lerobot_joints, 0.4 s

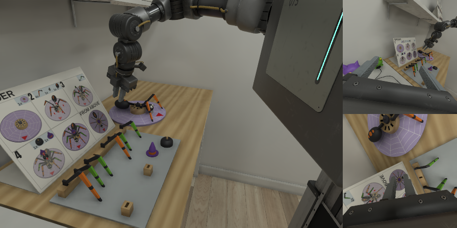R joints 98 42 -116 101 -73 -22 86, 575 -391 174, 30 -28 -91, -83 40 -39, 20. L joints 17 50 0 107 -54 18 -129, 545 293 306, 51 -84 -15, -86 -51 -4, 110. Torso joints 833. Base. Camera 316 362 485, 5 -90 -44, -100 -8 5
{"right_j1.pos": 97.8, "right_j2.pos": 41.9, "right_j3.pos": -116.0, "right_j4.pos": 100.6, "right_j5.pos": -73.0, "right_j6.pos": -21.7, "right_j7.pos": 85.6, "right_grip.pos": 19, "left_j1.pos": 16.7, "left_j2.pos": 49.5, "left_j3.pos": 0.0, "left_j4.pos": 106.8, "left_j5.pos": -53.8, "left_j6.pos": 17.8, "left_j7.pos": -128.6, "left_grip.pos": 100, "t1.pos": 833.4, "forward.pos": 0.0, "left.pos": 0.0, "turn_left.pos": 0.0}

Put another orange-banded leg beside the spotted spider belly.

{"right_j1.pos": 97.4, "right_j2.pos": 33.7, "right_j3.pos": -113.5, "right_j4.pos": 90.6, "right_j5.pos": -72.5, "right_j6.pos": -0.5, "right_j7.pos": 116.3, "right_grip.pos": 19, "left_j1.pos": 16.5, "left_j2.pos": 49.4, "left_j3.pos": -0.1, "left_j4.pos": 106.5, "left_j5.pos": -53.7, "left_j6.pos": 17.9, "left_j7.pos": -129.0, "left_grip.pos": 100, "t1.pos": 835.2, "forward.pos": 0.0, "left.pos": 0.0, "turn_left.pos": 0.0}
